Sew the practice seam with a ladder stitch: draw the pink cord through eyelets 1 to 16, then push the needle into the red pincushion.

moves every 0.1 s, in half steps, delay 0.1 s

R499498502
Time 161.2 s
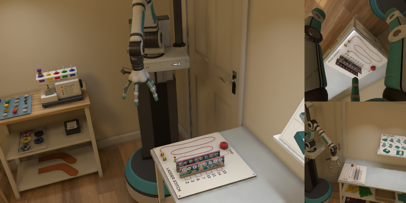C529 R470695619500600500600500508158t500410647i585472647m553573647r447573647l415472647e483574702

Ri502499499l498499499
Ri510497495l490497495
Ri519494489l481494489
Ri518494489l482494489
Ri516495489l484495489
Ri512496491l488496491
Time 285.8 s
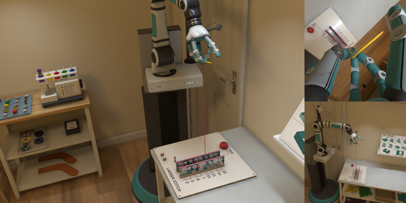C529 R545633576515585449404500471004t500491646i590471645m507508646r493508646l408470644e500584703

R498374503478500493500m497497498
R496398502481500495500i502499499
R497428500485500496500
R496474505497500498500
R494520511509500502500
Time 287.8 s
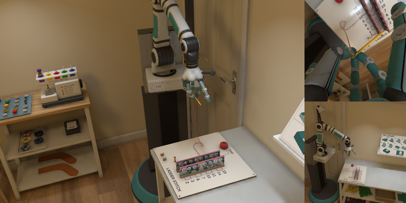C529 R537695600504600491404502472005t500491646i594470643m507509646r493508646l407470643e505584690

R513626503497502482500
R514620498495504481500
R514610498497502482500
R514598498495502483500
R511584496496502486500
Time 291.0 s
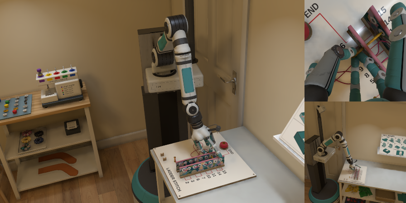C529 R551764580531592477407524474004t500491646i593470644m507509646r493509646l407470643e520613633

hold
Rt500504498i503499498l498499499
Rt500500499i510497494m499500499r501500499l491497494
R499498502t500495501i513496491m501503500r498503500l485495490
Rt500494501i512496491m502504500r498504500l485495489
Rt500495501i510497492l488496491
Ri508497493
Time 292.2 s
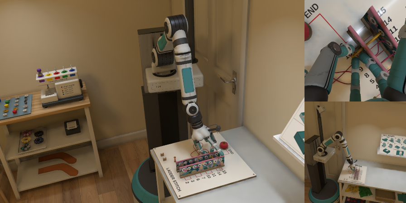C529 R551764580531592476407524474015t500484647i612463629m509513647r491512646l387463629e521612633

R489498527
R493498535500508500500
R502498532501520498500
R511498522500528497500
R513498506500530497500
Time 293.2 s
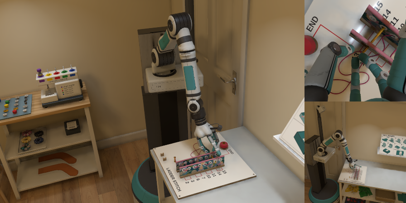C529 R554764582525592470403526497015t500484647i613463629m509513646r491513646l387463629e525611636

R503498487
R498496499
R495486503501496498500
R492478507504492498500
R491476508506492499500
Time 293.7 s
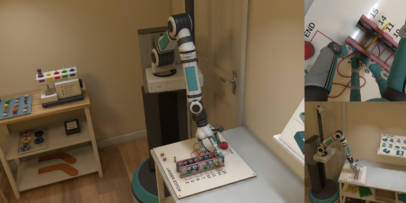C529 R555763579526592471404526496015t500484647i613463629m508513646r491513646l387463629e525611635

R491478508506492502500
R493482499507488501500
R495486491508486499500
R494488488508486499500
R496488489508484499500
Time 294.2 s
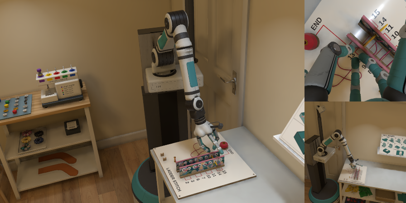C529 R553758579528594479404527488015t500484647i613463629m509513646r491513646l387463629e521609637

R494486488508484499500
R494486488508484499500
R496486486508484499500
R497488488508484499500
R496488486510484500500
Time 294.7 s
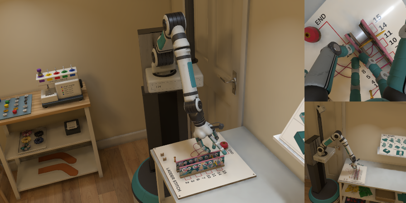C529 R553754575531595492407529476015t500484647i613463629m509513646r491513646l387463629e519610635

R502490468514476498500
R511494445519466495500
R512500433522460495500
R510510436519460495500
R511526445518464497500
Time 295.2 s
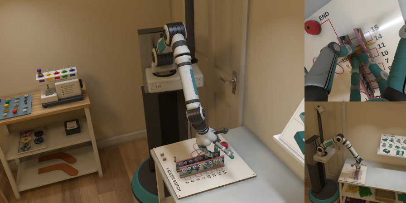C529 R554753564532593515417536457015t500484647i613463629m509513646r491513646l387463629e518622625

R507536462512474497500
R503542487506488499500
R502534504
R505522509
R505510504
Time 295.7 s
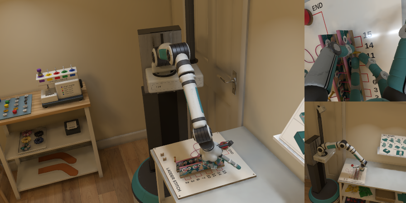C529 R556763557529591531427542446015t500484647i613463629m509513646r491513646l387463629e521641615

R502502501
hold
hold
hold
Rt500504500m499497500r501498500
Rt500506500m498496500r502496500
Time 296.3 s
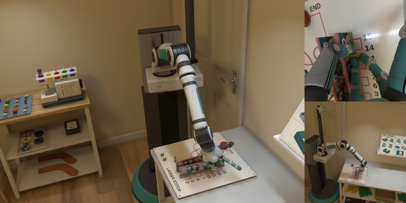C529 R557764557529591531427542446015t500484647i613463629m509513646r491513646l387463629e521642614

Rm497496500
Rt500502499m499499500r501499500
Rt500504497i498501502m497497498r502497498l501500501
Rt500506496i494502505m497496496r503497497l505501504
Rt500503498m498497498r502498498l506502505
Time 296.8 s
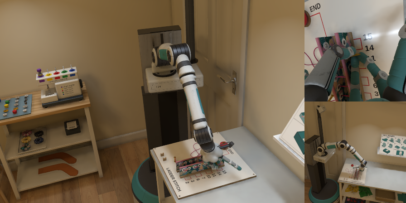C529 R557764557529591531427542446006t500490646i612464630m507510647r493509646l388464630e521642614

Rt500503499i494502505l505502505
R498498499502508501500i494502505l506502505
R501496496505522507500t500504498i494502505m498496498r502498499l506502505
R503494487508532512500i494502504m497496498
R507494475508534512500t500505497i494502504m496496497r503497498l504501502
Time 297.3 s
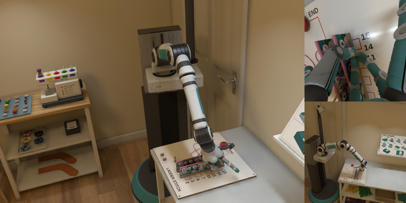C529 R557764556529591530420540455005t500491646i602467638m507509646r493508645l397467638e521642614

R510494465504526508500t500505497i494502504m496496497
R512492456497512500500t500506497i493502504m496495497r504496497l503501502
R513486452488502496500m496495497r504495497l507502504
R513476452479500491500
R512458456466498485500i496501502m495495496
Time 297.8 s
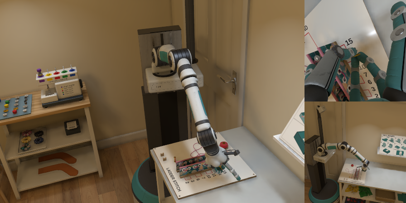C529 R561762544531592523413537467003t500492646i593469643m507508646r494508645l404469642e522648613

R510438459451498479500t500506496l504501502
R509420463448496479500t500507496i497501501l504501502
R509410466453496485500
R513404464459496490500
R516402461463494491500
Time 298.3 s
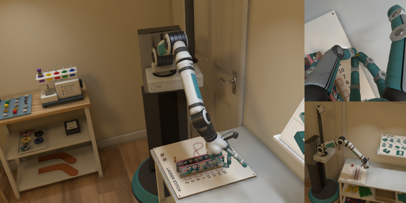C529 R565742532546588485420533449003t500492645i589471645m507508646r494508645l410470645e519628620

R518414471471480495500
R523436490483456502500
R530468514496432515500
R534504537507410526500t500506497r504494496l501501500
R531524558508398532500
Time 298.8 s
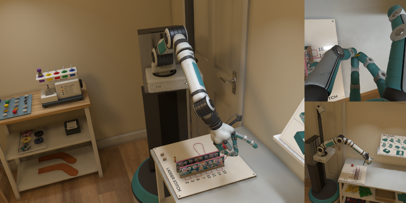C529 R572726529549587491449520417003t500492645i589471645m507508646r494508645l410470645e519623624

R524532573504394534500
R515532581496392530500
R502534584492392527500
R488534585487394523500
R477534584483394518500
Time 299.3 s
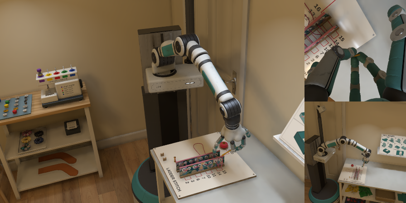C529 R576736550511597521541515410003t500491646i589471645m507508646r494508645l411471645e532633622

R464536581482394513500
R453538572480394509500
R441538561478394505500
R435540550479396501500
R439538538481408498500
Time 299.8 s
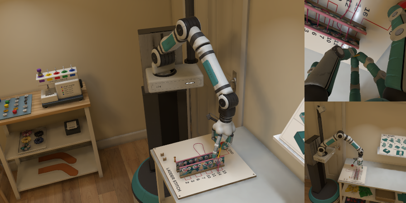C529 R563747568489599498598510485003t500492646i589471645m506508646r493507645l411471645e535617635

R449536526485426496500
R465530515492452497500
R484526508497478498500
R495516503
R498506503
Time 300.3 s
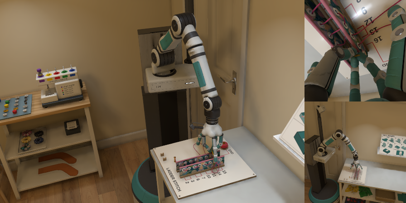C529 R554756573496599486594508533003t500492646i589471645m506508646r493507645l411471645e530612637

hold
hold
hold
hold
hold
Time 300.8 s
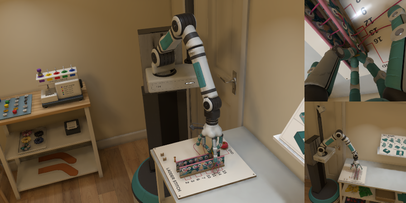C529 R554757573496599486594508533003t500492646i589471645m506508645r493507645l411471645e530612637

hold
hold
Rt500505498m497496498r504496497
Rt500502499m499499499r502498499
Rt500500499m500501500r500501500
Rt500499500
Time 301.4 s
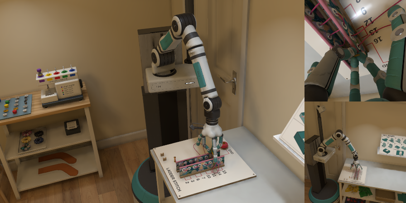C529 R554756573496599486594508533003t500491646i589471645m506508646r493507645l411471645e530612637

Rm501501500r499501500
Rt500499500m501501500
Rt500497499m502503500r499502500
Rm503504500
Rr500501500
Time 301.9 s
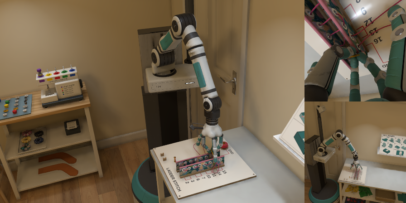C529 R554757573496599486594508533007t500489646i589471645m507509645r492509646l411471645e530612637

Rm502503501
hold
hold
hold
hold
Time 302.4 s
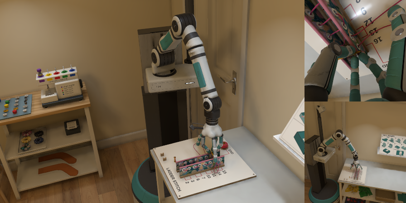C529 R554757573496599486594508533011t500487645i589471645m509512645r492510646l411471645e530612637

R498498499
R500488490506502499500m500501501
R500478477515506497500
R501482463530510491500t500499501i510497495m499500501r500501500l490497495
R503492451542514485500t500498501i513496492l484495491
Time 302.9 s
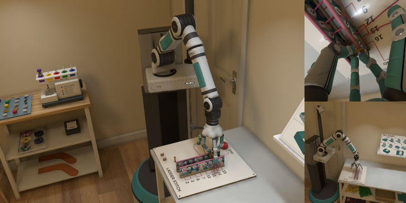C529 R554754571497600491595506531012t500487645i589471645m510513646r492510646l411471645e529613635

R505498448545514485500i513496492r499502501l484495491
R506502454533508488500i512496492l487495490
R504504463519504492500i509497494l491497492
R502500481i508498494l494498494
Rr500501500
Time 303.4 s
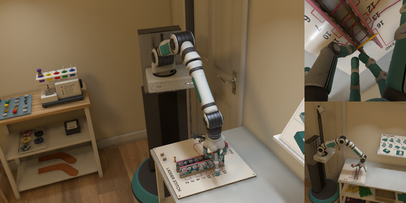C529 R556754558508597524597487521014t500485646i608465633m509512647r491512646l392465633e526631621

Ri503499497l498499498
hold
R497500500l499500500
R497508500i502499498
R499516502498502499500
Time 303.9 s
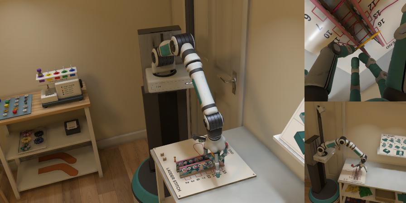C529 R556754558509597524597486520014t500485646i611464631m509512647r491512646l387463629e526632620

R499516502
R499510502i501500499
R499504502500500500500
hold
hold
